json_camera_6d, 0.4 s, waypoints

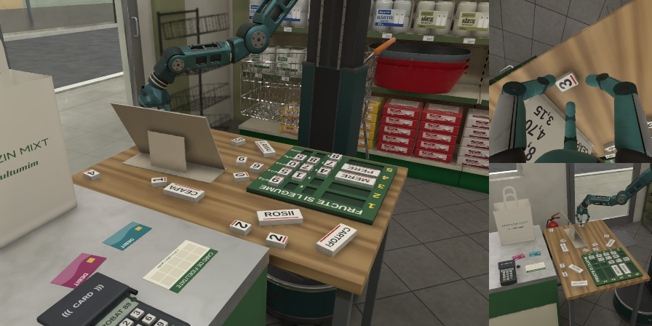R -282 -102 1297, 0 91 42, 100 -2 6, 56, tips 0 -36 153, 32 18 152, -31 18 153. Base. Camera 500, 0 -91 -42
{"arm": {"position": [-0.282, -0.102, 1.297], "rotation": [-0.065, -0.421, 0.905, 0.998, -0.025, 0.061], "gripper": 0.056, "thumb": [0.000, -0.036, 0.153], "index": [0.032, 0.018, 0.152], "middle": [-0.031, 0.018, 0.153]}, "base": [0.000, 0.000, 0.000]}

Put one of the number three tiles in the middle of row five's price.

{"arm": {"position": [-0.286, -0.077, 1.304], "rotation": [-0.080, -0.419, 0.904, 0.997, -0.030, 0.074], "gripper": 0.057, "thumb": [0.000, -0.035, 0.153], "index": [0.032, 0.019, 0.153], "middle": [-0.032, 0.019, 0.153]}, "base": [0.000, 0.000, 0.000]}
